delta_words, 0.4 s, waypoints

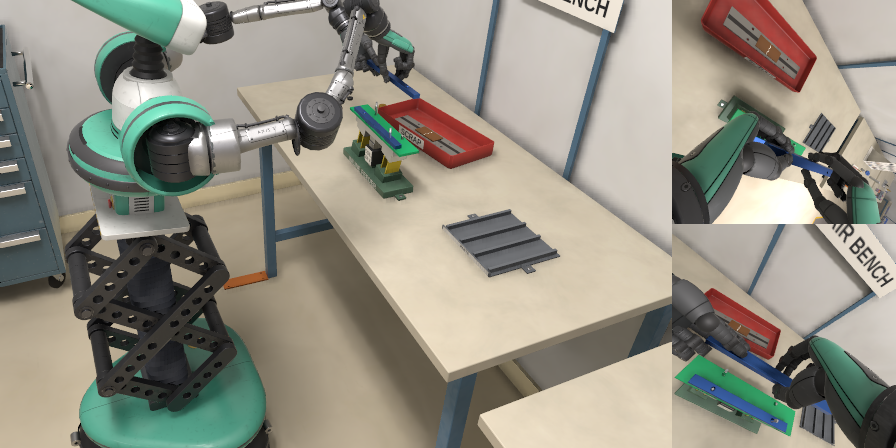R 159 613 1499, 1 100 0, 91 -1 41, 17, tips 15 30 125, 24 63 126, 6 63 125, -10 40 66, -22 39 60. L 127 614 1575, 38 16 -91, -35 -89 -30, 0, tips 15 -41 123, 23 -52 125, 6 -57 125, -10 -43 56, -22 -42 51. Base. Camera 1750, 1 58 81, 100 -2 0

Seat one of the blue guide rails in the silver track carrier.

R right 0 close 17t501510497i499495498m500495499r500500499l501500499 L right 0 tipaway 0t500473486i498508497m498525481r500500500l500500500 B500500500
